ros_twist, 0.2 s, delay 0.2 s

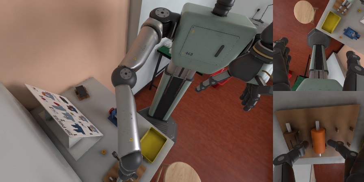R 632 -182 785, 0 1 -100, -92 38 1, 41, tips 0 -31 144, 23 102 130, 0 28 146, -23 102 130. L 409 40 1276, 0 0 -100, 0 -100 0, 126, tips 0 76 145, 23 -74 147, 0 -74 147, -23 -74 147. Base. Camera 746 -194 1560, -65 -9 -75, -28 95 13

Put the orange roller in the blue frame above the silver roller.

right_twist: {linear: {x: 0.002, y: 0.002, z: 0.000}, angular: {x: 0.00, y: 0.00, z: 0.00}}
right_gripper: {position: 0.039}
right_thumb: {thumb_x: 0.000, thumb_y: -0.013, thumb_z: 0.002}
right_index: {index_x: 0.000, index_y: 0.005, index_z: 0.002}
right_middle: {middle_x: 0.000, middle_y: 0.029, middle_z: 0.006}
right_ring: {ring_x: 0.000, ring_y: 0.003, ring_z: -0.007}
left_twist: {linear: {x: 0.000, y: 0.000, z: 0.000}, angular: {x: 0.00, y: 0.00, z: 0.00}}
left_gripper: {position: 0.126}
left_thumb: {thumb_x: 0.000, thumb_y: 0.000, thumb_z: 0.000}
left_index: {index_x: 0.000, index_y: 0.000, index_z: 0.000}
left_middle: {middle_x: 0.000, middle_y: 0.000, middle_z: 0.000}
left_ring: {ring_x: 0.000, ring_y: 0.000, ring_z: 0.000}
cmd_vel: {linear: {x: 0.000, y: 0.000}, angular: {z: 0.00}}
